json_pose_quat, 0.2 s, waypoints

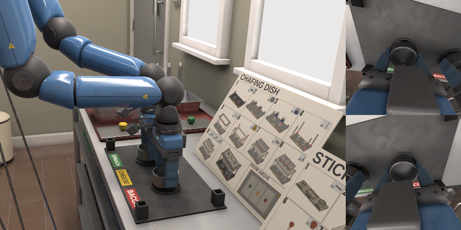R 457 -282 40, 0 0 -100, 1 -100 0, 68. L 459 -123 41, 0 0 -100, 1 -100 0, 67. Base. Camera 174 -1070 490, 33 89 -32, 94 -34 4
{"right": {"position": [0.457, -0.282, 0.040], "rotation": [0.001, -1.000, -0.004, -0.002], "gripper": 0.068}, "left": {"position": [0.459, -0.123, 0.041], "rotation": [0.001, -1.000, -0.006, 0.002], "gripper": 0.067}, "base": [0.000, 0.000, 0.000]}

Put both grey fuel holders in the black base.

{"right": {"position": [0.457, -0.282, 0.041], "gripper": 0.058}, "left": {"gripper": 0.058}}
